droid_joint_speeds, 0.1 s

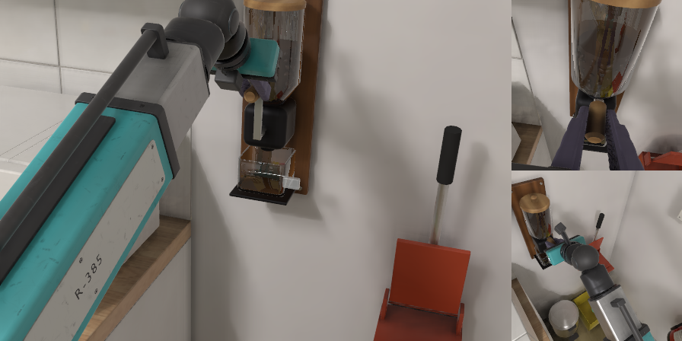R joints 3 114 94 3 -59 -3, 829 -30 1269, 82 0 -58, 0 -100 0, 24. Torso joints 654. Camera -187 -331 1587, 88 25 -40, 29 -95 4

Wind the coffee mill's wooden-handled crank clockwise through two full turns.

[0.29, -0.18, -0.020, 0.28, 0.14, -0.34, 0.85, -0.001]
